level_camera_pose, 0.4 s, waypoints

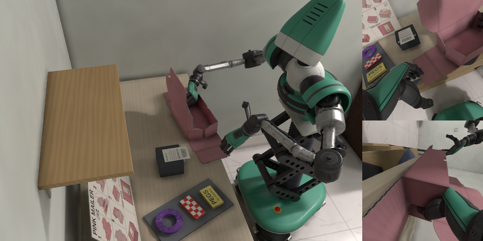R 3 1246 1483, -76 53 -37, 42 -4 -91, 0, tips 16 40 124, 22 54 126, 4 52 125, -12 52 121, -28 50 109. L 243 1209 1170, 12 93 35, 95 -22 24, 73, tips 15 -3 125, 21 -91 125, 4 -91 125, -12 -91 122, -27 -89 109. Base. Camera 1285, 0 67 74, 100 0 0
R501812621424553463542496409000t500500500i500500500m500500500r500500500l500500500 L561802542512593535595478524073t500500500i500500500m500500500r500500500l500500500 B500500500

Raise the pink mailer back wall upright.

R500814620423551461543496410000t501515494i499489496m501497498r500500499 L568809536514591539594475522073t500499500m500501500l499496499
